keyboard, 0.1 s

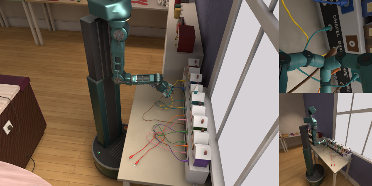R 258 1158 1268, 68 73 8, 53 -41 -75, 1, tips 0 -10 137, 5 3 134, -9 5 137. Base. Camera 1309, 1 67 74, 100 -2 0

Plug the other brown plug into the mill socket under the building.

> d16 f7 s4 i1 e5 x1
